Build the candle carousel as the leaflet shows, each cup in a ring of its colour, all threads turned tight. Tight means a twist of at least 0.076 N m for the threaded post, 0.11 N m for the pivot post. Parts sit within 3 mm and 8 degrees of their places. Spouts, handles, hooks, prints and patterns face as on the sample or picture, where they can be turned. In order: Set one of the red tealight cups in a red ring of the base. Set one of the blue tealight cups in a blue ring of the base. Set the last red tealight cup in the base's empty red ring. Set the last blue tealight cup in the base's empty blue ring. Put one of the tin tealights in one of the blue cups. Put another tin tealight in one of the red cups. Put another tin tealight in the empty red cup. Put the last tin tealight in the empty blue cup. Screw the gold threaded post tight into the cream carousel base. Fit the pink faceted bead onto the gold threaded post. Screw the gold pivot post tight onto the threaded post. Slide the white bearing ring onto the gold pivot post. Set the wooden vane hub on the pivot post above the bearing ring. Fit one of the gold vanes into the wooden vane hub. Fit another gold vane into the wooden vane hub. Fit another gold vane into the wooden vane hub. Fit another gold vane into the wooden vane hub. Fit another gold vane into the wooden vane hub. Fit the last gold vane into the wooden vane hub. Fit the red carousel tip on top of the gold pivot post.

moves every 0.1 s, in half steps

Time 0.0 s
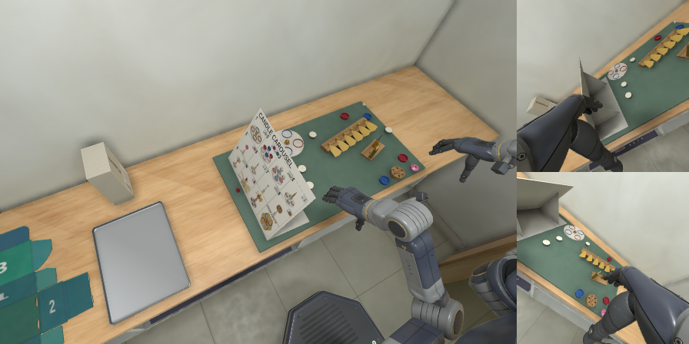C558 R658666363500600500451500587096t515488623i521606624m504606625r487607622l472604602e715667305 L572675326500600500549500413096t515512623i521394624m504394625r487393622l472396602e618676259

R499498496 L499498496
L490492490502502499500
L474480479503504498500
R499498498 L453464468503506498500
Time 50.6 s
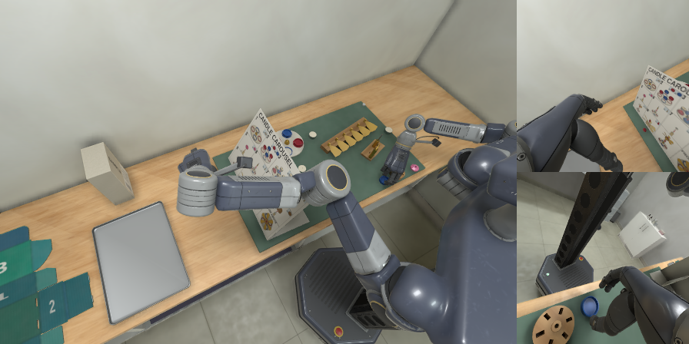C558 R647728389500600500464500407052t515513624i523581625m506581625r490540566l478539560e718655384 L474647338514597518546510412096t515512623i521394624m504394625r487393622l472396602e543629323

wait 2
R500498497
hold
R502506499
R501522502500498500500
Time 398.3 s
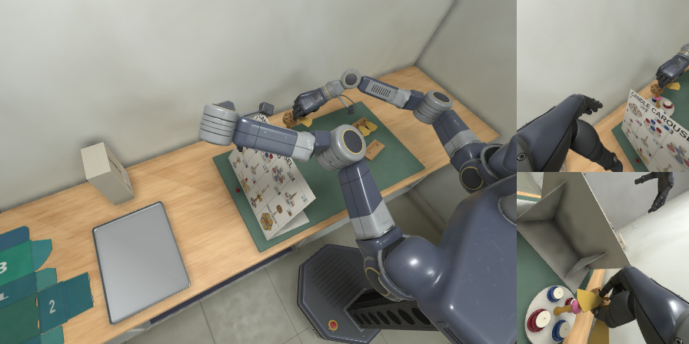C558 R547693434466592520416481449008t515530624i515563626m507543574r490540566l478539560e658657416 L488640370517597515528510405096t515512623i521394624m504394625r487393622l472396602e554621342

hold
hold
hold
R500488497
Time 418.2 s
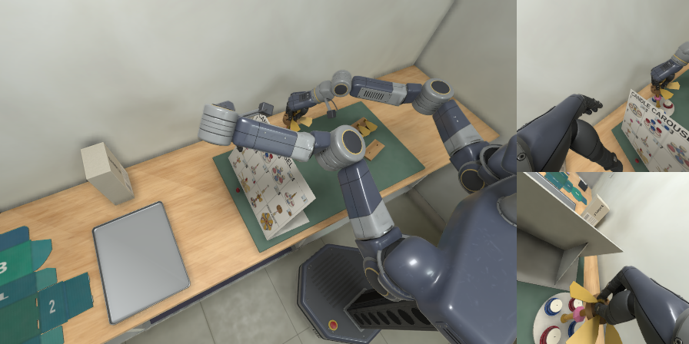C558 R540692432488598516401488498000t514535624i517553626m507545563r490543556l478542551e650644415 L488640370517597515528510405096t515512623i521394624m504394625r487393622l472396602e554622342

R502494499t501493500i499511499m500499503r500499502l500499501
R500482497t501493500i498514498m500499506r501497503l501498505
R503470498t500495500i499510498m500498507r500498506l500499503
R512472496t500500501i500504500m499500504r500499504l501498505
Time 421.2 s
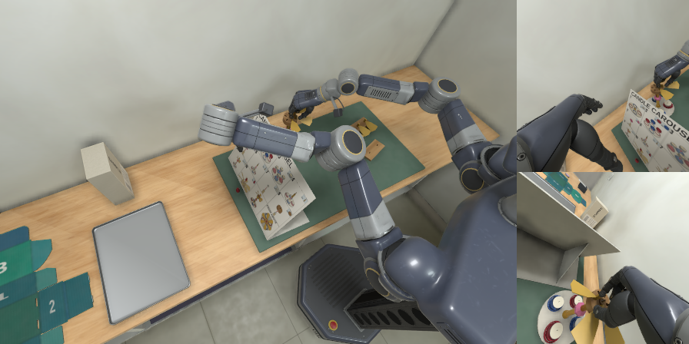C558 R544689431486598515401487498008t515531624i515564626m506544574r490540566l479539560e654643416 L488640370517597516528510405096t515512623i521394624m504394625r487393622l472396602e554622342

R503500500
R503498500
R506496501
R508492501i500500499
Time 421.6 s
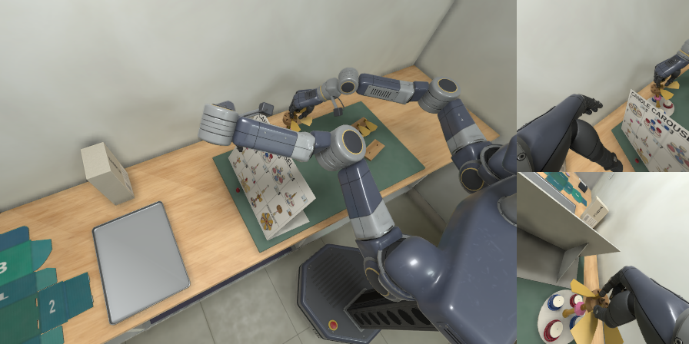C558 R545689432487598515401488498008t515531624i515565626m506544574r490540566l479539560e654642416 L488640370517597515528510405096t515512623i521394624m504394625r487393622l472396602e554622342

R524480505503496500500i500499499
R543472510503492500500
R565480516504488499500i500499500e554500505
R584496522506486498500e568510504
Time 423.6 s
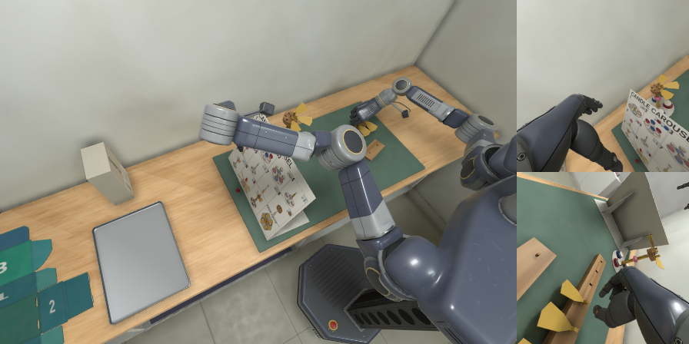C558 R620722454479594527420499440007t515531624i515563626m506544574r490540566l479539560e702671404 L489640370517597515528510405096t515512623i521394624m504394625r487393622l472396602e554622342

R500508497
hold
hold
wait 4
R498498497
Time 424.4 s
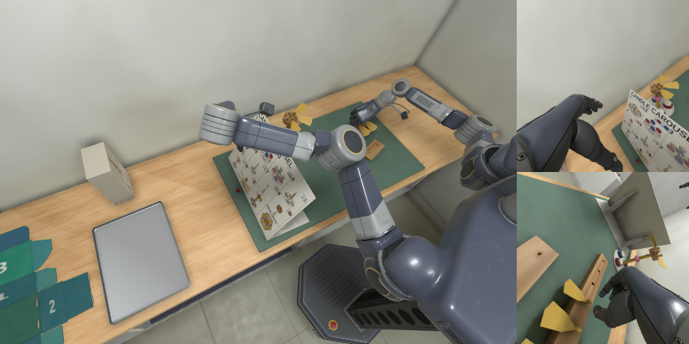C558 R620723454479594527420499440007t515531624i515563626m506544574r490540566l479539560e702672404 L488640370517597515528510405096t515512623i521394624m504394625r487393622l472396602e554622342

hold
hold
hold
R500512500502498499500
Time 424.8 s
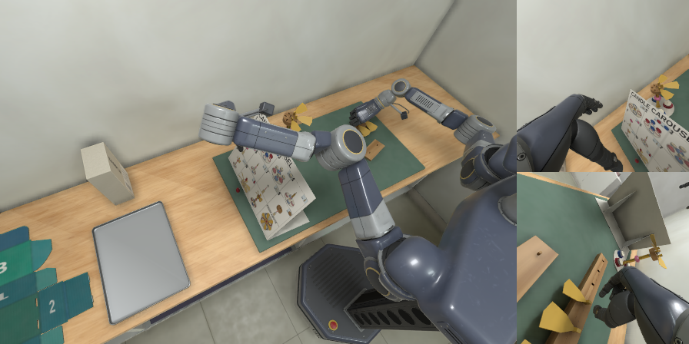C558 R620723454479594527420499440007t515531624i515563626m506544574r490540566l479539560e702672404 L488640370517597515528510405096t515512623i521394624m504394625r487393622l472396602e554622342

R500526500
R500530500500498500500
R502528499
R500520497
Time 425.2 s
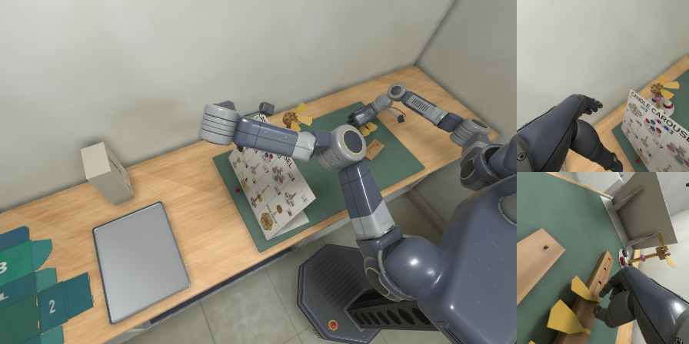C558 R620730455479594527421500439007t515531624i515563626m506544574r490540566l479539560e700675404 L488640370517597515528510405096t515512623i521394624m504394625r487393622l472396602e554622342

R502510499
R502504499
Re496494505
hold
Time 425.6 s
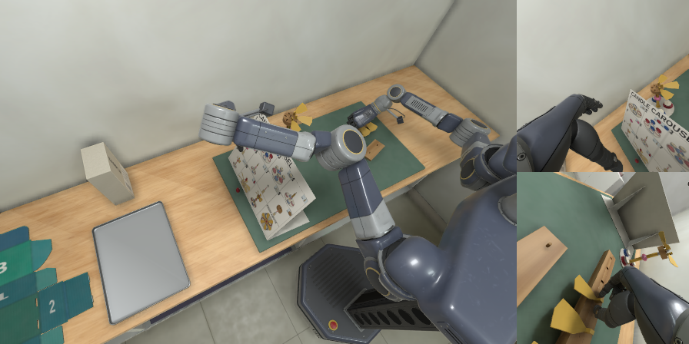C558 R620731455479594527421500439007t515531624i515563626m506544574r490540566l479539560e700675404 L488640370517597515528510405096t515512623i521394624m504394625r487393622l472396602e554622342

hold
Rt500503500i501495500
R500500497t500504500i501494500
Rt500504500i501494500
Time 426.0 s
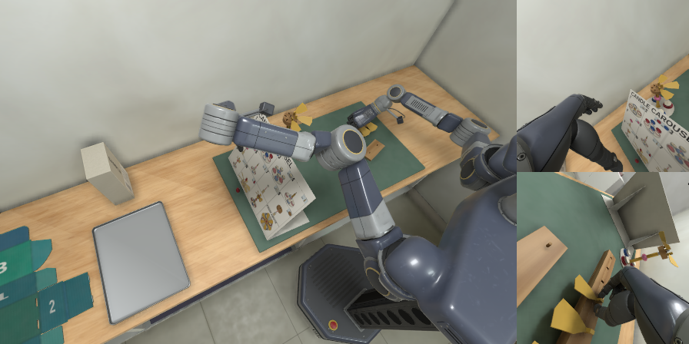C558 R620732455479594527421500439002t515534624i516558626m506544574r490540566l479539560e700675404 L488640370517597515528510405096t515512623i521394624m504394625r487393622l472396602e554622342

Rt500504500i501494500
Rt500504500i501494500
Rt500504500i501494499
Rt500504500i500497499
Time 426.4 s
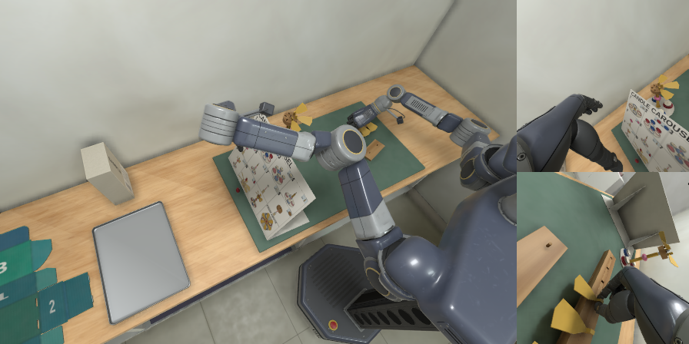C558 R620732455479594527421500439000t515537625i517554626m506544574r490540566l479539560e700675404 L488640370517597515528510405096t515512623i521394624m504394625r487393622l472396602e554622342

Rt500503499i500495498
R500490497t500507497i501490497m500500498r500500498l500500498
R499480498t501509496i502488496m500500497r500500497l501500497
R498468497t501509497m500500497
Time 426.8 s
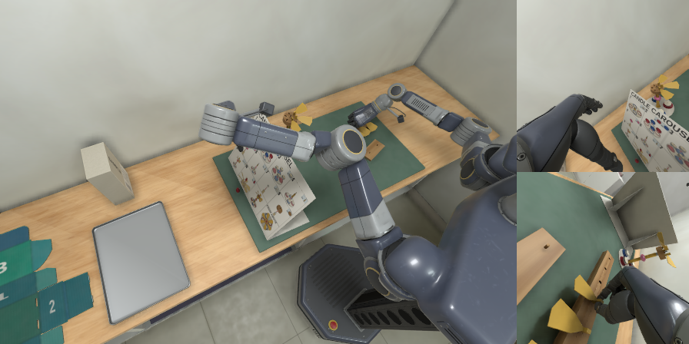C558 R620729455479594527421500439000t515537624i516552626m506544572r490540564l479539558e700674404 L488640370517597515528510405096t515512623i521394624m504394625r487393622l472396602e554622342

R496458495m500500497r500500497l501501497
R485448494m500500497r500500497
R473438490i501491497m500500497l500500498e490466517
R454432485m500500497r500500497l500500498e481462522
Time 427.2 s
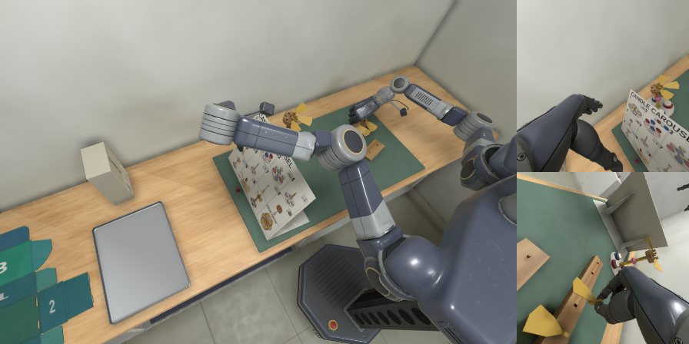C558 R615717454479594527421500439000t515537624i516552626m506544568r490540561l479540555e701669406 L489640370517597515528510405096t515512623i521394624m504394625r487393622l472396602e554622342

R438428481e469464526
R429428478m500500497r500501497l500501498e459464528
R423430478e453462528
R422436476500502500500m500500497l500501498e454458525
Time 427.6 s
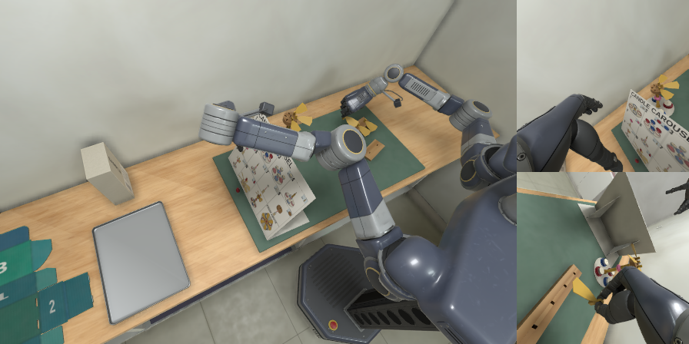C558 R599702449479594527421500439000t515537624i516552626m506544565r490541558l478541553e693661411 L488640370517597515528510405096t515512623i521394624m504394625r487393622l472396602e554622342

R422442476501508502500
R425448476501516502500m500501498r500501499
R432454479501524502500
R443462480501532502500
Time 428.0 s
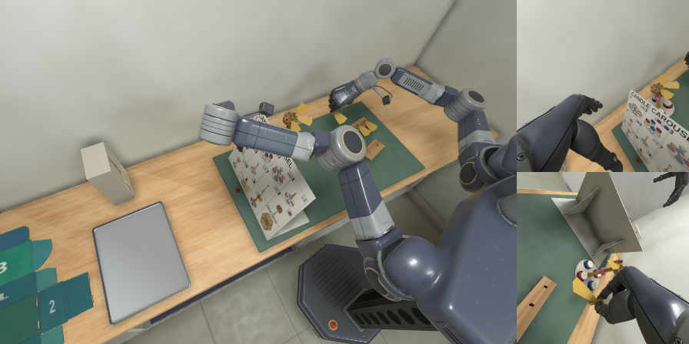C558 R583691445483594530413500451000t515537624i516552626m506545563r490542557l478541552e684653415 L488640370517597515528510405096t515512623i521394624m504394625r487393622l472396602e554622342

R450468483500536503500r499501499l500501499e479460506
R456474485501536504500e476458505
R458476487501536504500e477454502
R460478487500538503500e468450501
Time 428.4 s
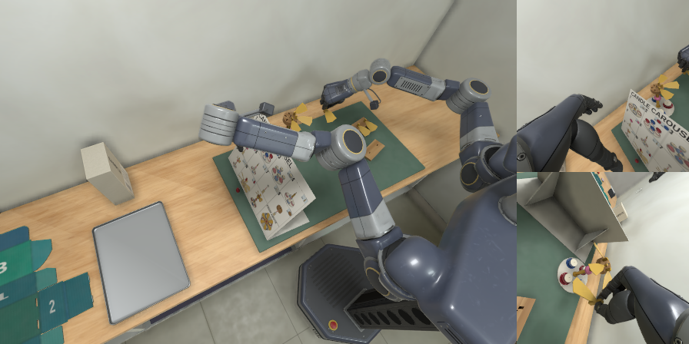C558 R573686443490593534403498477000t515537624i516552626m506545563r490542556l478542551e679643416 L488640370517597515528510405096t515512623i521394624m504394625r487393622l472396602e554622342

R460478487501538502500e464450499
R462480486501538502500
R462480486500538503500
R463482488500538503500
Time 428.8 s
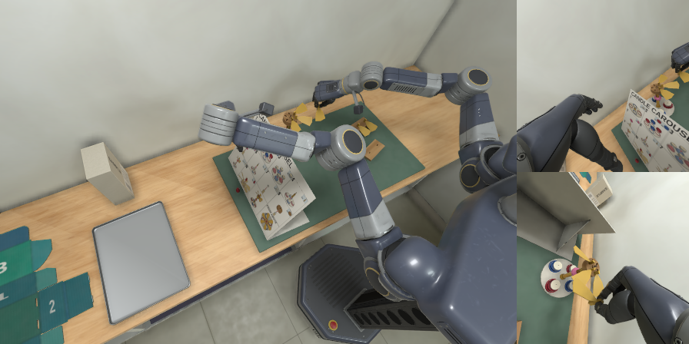C558 R565681440499593536400497505000t515537624i516552626m506545563r490542556l478542551e671632415 L488640370517597515528510405096t515512623i521394624m504394625r487393622l472396602e554622342

R464482489500538503500
R463482488500538503500
R463484488500538503500
R460486487501538502500e430476483
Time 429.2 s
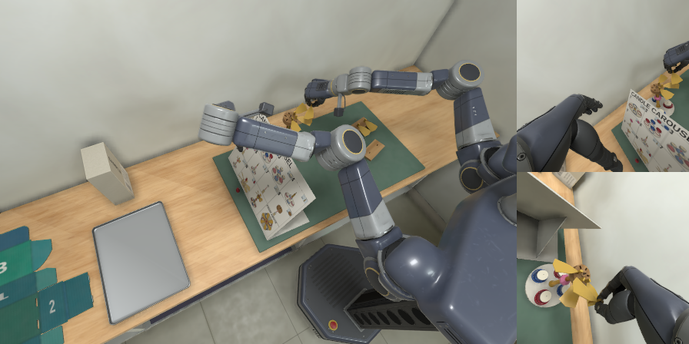C558 R557678438508593535406495534000t515537624i516552626m506545563r490542556l478542551e658625413 L488640370517597515528510405096t515512623i521394624m504394625r487393622l472396602e554622342

R460486487501536502500e424480479
R459486488501536502500e425490476
R459488488500538503500e422496473
R455492486500538503500
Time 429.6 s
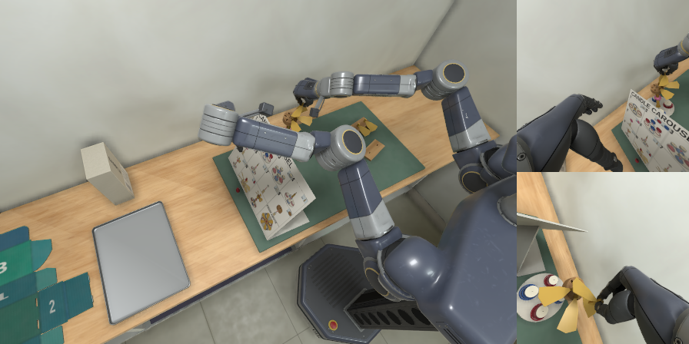C558 R547676436516594531419494559000t515537624i516552626m506545563r490542556l478542551e642622408 L488640370517597515528510405096t515512623i521394624m504394625r487393622l472396602e554622342

R453496488501536502500
R453508488501536502500
R456516488501534502500
R466528488501528502500
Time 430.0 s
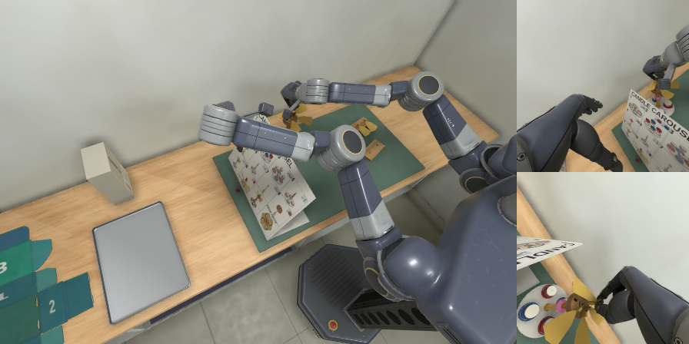C558 R537678433523594526438493578000t515537624i516552626m506545563r490542556l478542551e623626399 L488640370517597515528510405096t515512623i521394624m504394625r487393622l472396602e554622342

R478532491501520502500
R492528496501512502500
R500518500501506502500
R503510500
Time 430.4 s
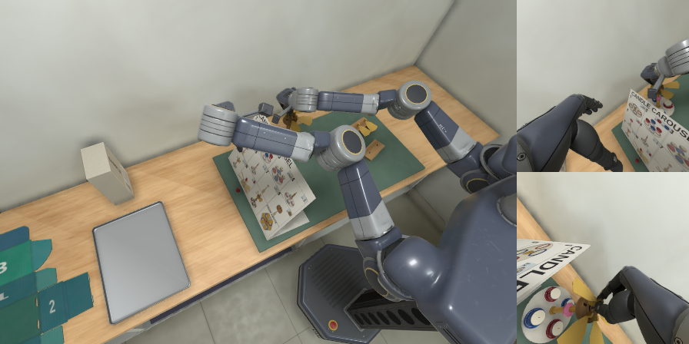C558 R535684433524594525445492583000t515537624i516552626m506545563r490542556l478542551e617631395 L488640370517597516528510405096t515512623i521394624m504394625r487393622l472396602e554622342

hold
R503498498
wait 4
R504498499
R506500501
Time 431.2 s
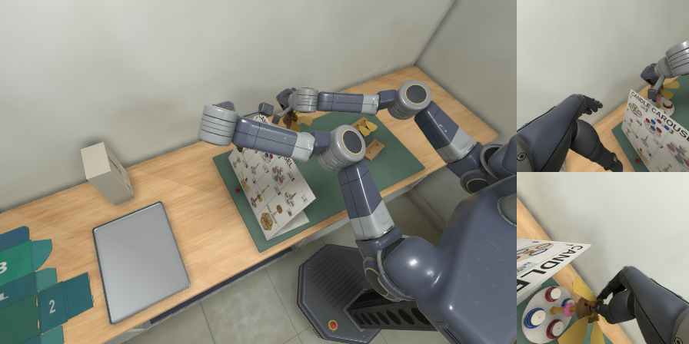C558 R535684433524594525445492583000t515537624i516552626m506545563r490542556l478542551e617631396 L488640370517597516528510405096t515512623i521394624m504394625r487393622l472396602e554622342

R506500501
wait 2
R503498498
Rt502510497r500501500
hold
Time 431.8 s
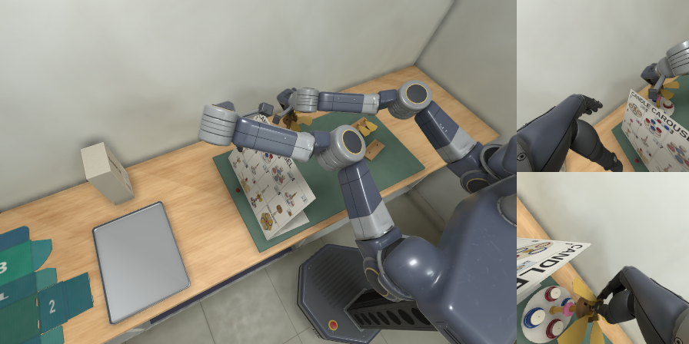C558 R535684433524594525445492583000t515537624i516552626m506545563r490542556l478542551e617631396 L488640370517597516528510405096t515512623i521394624m504394625r487393622l472396602e554622342

hold
R504500499500494500500
R504502499498490501500e510494507
R504502499498488501500
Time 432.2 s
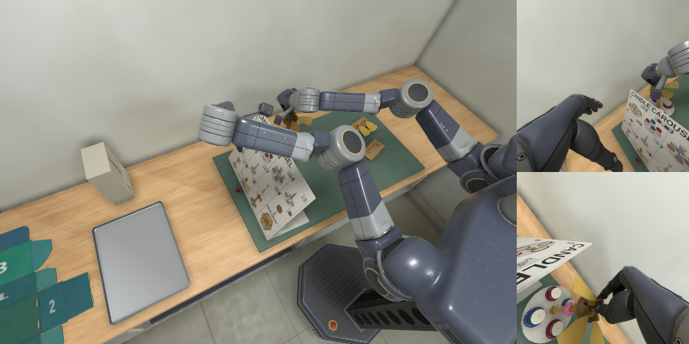C558 R535685433523594525441493581000t515538624i516553626m506545563r490543556l478542551e619630397 L488640370517597516528510405096t515512623i521394624m504394625r487393622l472396602e554622342

R506502501500488500500
R504502499498488501500
R504502499500488503500
hold
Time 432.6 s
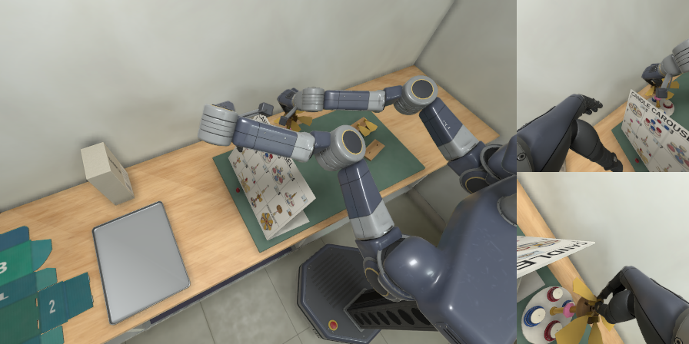C558 R535685433520594527434492575000t515538624i516553626m506545563r490543556l478542551e622629400 L488640370517597516528510405096t515512623i521394624m504394625r487393622l472396602e554622342

hold
hold
R503502498502496499500
R502506496502494499500
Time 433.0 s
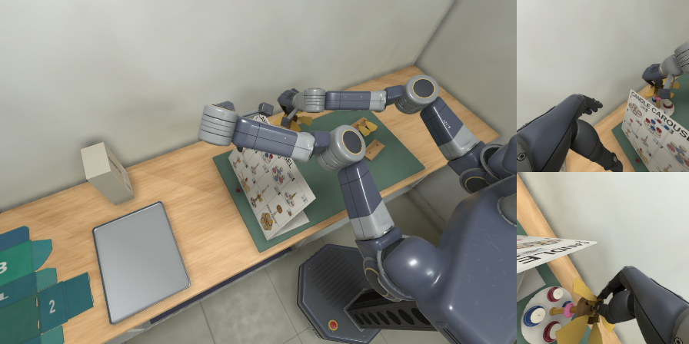C558 R535686433519594528432492573000t515538624i516553626m506545563r490543556l478542551e623629400 L488640370517597516528510405096t515512623i521394624m504394625r487393622l472396602e554622342

R503506498502496499500
R504504499
R503504500
R502504499
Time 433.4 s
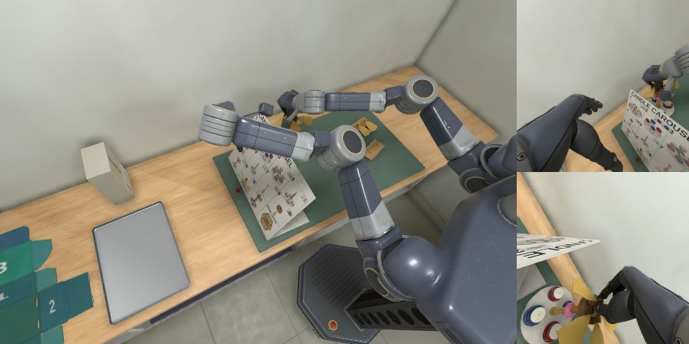C558 R535687433520594529431492572000t515538624i516553626m506545563r490543556l478542551e623630400 L488640370517597516528510405096t515512623i521394624m504394625r487393622l472396602e554622342

R502508499
R503510498
R503506498
hold
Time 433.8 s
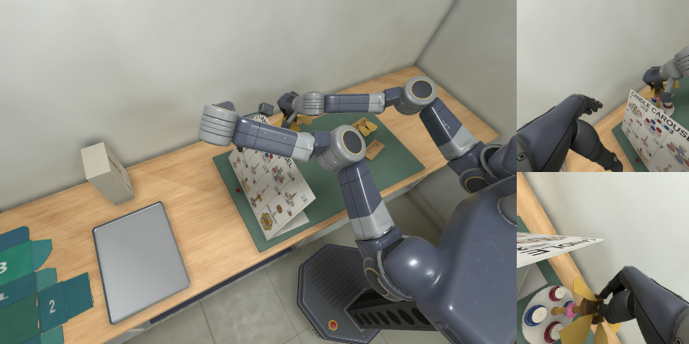C558 R535689433520594529431492572000t515538624i516553626m506545563r490543556l478542551e623631401 L488640370517597516528510405096t515512623i521394624m504394625r487393622l472396602e554622342

hold
R502502499t503514495i503485494l501499501
Rt503518493i503482492
Rt503519493i503481492
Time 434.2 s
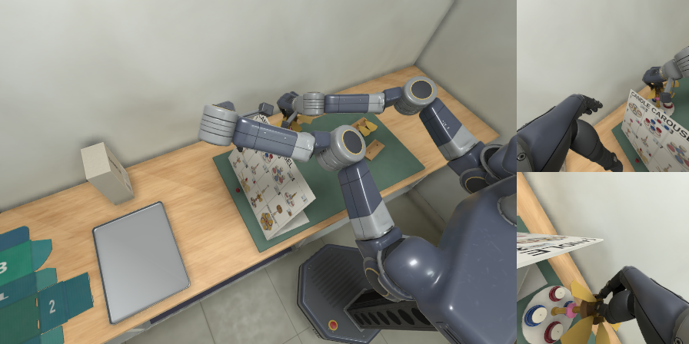C558 R535689433520594529431492572000t515538624i520552626m506545563r490543556l478541551e623631400 L488640370517597516528510405096t515512623i521394624m504394625r487393622l472396602e554622342

R503502498
R502504499l500500499
R503506500
hold
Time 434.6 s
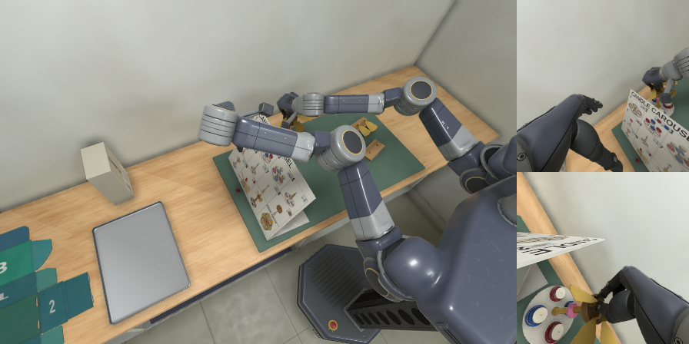C558 R535689433519594529431492572000t514540623i518553626m506545563r490543556l478541551e622631401 L488640370517597516528510405096t515512623i521394624m504394625r487393622l472396602e554622342

Rt506516494i502480491
hold
hold
hold
R504500499
